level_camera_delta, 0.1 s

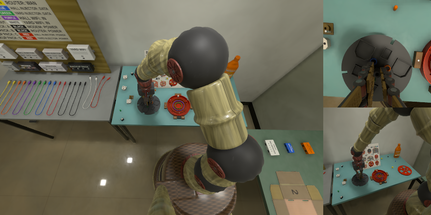R -85 765 432, 0 100 0, 100 0 10, 12. Base. Camera 856, 0 89 45, 100 0 0

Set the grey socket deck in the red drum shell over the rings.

R527494502500538499488
